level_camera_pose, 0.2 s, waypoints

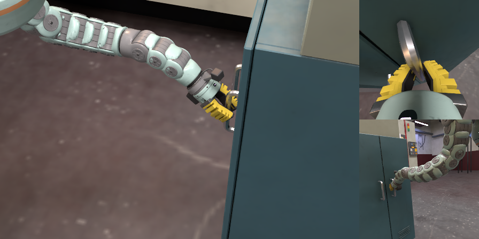R 137 1095 1010, 74 58 -34, -42 0 -91, 13. Camera 1762, 1 75 67, 100 -1 0
R534774503574558466458500409013

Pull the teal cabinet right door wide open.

R532774501574558467459499409005
